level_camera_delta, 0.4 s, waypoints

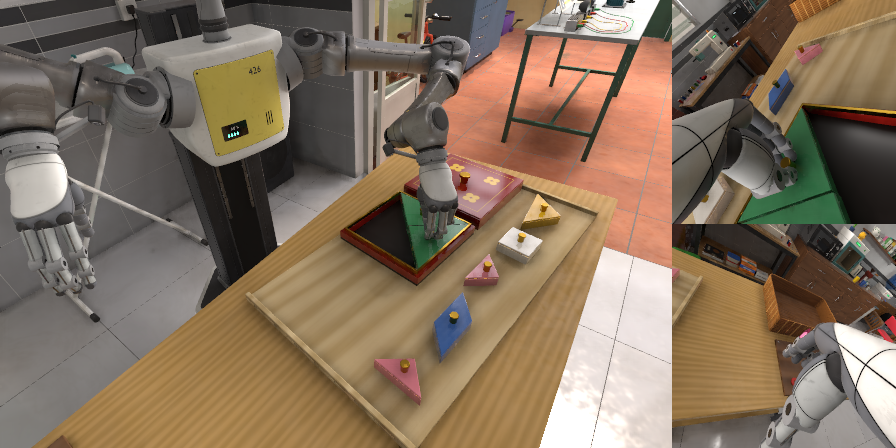R -386 367 409, 0 100 0, 36 0 -93, 104, tips 9 -10 133, 25 112 135, 6 113 135, -11 113 131. L 183 553 645, 3 100 -4, -15 5 99, 6, tips 16 -37 134, 26 -59 135, 7 -59 135, -11 -46 62. Camera 609, -3 63 78, 100 5 0

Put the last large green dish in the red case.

R500500500i500500500m500500500 L500501500500500500508t499505500i500496500m500495500r500500500
